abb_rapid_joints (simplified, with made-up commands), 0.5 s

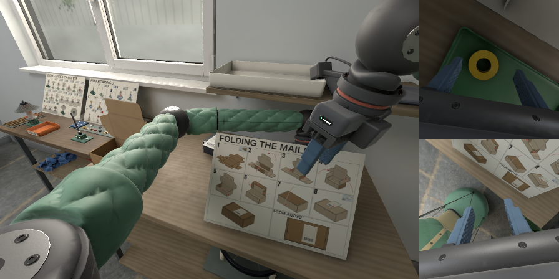R joints 100 26 -68 131 -74 95 -135, 462 52 1115, 9 18 -98, 90 -44 0, 48. L joints 82 34 -86 89 101 -90 -92, 810 90 818, -26 -17 -95, -55 84 0, 82. Torso joints 542. Base. Camera 137 53 1324, 69 50 -52, 58 -81 -1
T_ROB_R: MoveAbsJ [100.1,26.3,-67.8,131.4,-74.3,95.1,-135.4], v10, fine, tool0;
T_ROB_R: g_MoveTo 48.2;
T_ROB_L: MoveAbsJ [82.2,33.7,-85.8,89.0,101.0,-90.2,-91.8], v10, fine, tool0;
T_ROB_L: g_MoveTo 82.2;
Set_torso [542.5];
Set_base [0.0,0.0,0.0];

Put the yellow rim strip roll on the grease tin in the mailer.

T_ROB_R: MoveAbsJ [99.9,26.4,-68.0,131.6,-74.6,95.0,-135.3], v10, fine, tool0;
T_ROB_L: MoveAbsJ [81.4,32.8,-86.3,87.9,100.1,-89.3,-93.5], v30, fine, tool0;
Set_torso [546.1];
